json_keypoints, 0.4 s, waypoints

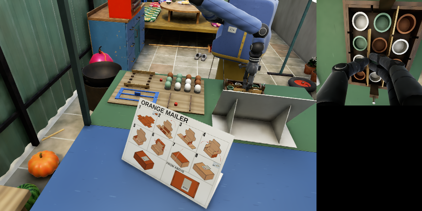R 564 208 886, 9 7 -99, -94 -32 -10, 0, tips 0 -11 176, 15 9 178, -15 10 178. Base. Camera 1940 287 1604, -71 -39 -59, -50 87 3
{"arm": {"points": [553.5, 199.8, 1005.5, 573.2, 210.9, 887.2, 554.4, 204.5, 885.2], "thumb": [0.0, -11.5, 176.2], "index": [15.2, 8.8, 177.8], "middle": [-15.2, 9.6, 177.9]}, "base": [0.0, 0.0, 0.000]}

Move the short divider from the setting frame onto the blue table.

{"arm": {"points": [558.6, 201.5, 1023.6, 577.9, 212.4, 905.2, 559.1, 206.0, 903.2], "thumb": [0.0, -7.0, 174.2], "index": [15.2, 4.8, 176.1], "middle": [-15.2, 7.5, 176.9]}, "base": [0.0, 0.1, 0.000]}
